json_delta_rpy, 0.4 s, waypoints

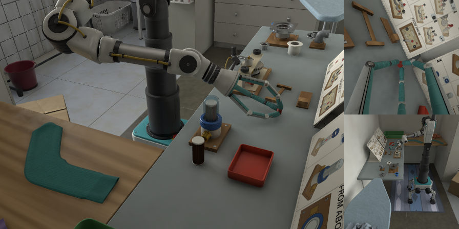R 575 -306 851, 88 19 -44, 39 -80 45, 12, tips 0 -15 199, 6 4 199, -13 8 199. Base. Camera 694 -1132 1377, -41 72 -56, 88 47 -5

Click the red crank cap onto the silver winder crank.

{"arm": {"position": {"x": -0.5, "y": -0.1, "z": 5.4}, "rotation": {"roll": -0.9, "pitch": 3.6, "yaw": 0.0}, "grip": 0.00, "thumb": {"thumb_x": 0.0, "thumb_y": 4.0, "thumb_z": -1.2}, "index": {"index_x": -4.1, "index_y": -2.8, "index_z": -1.8}, "middle": {"middle_x": 4.9, "middle_y": -3.7, "middle_z": -1.7}}, "base": {"forward": 0.0, "left": -0.1, "turn_left": 0.0}}
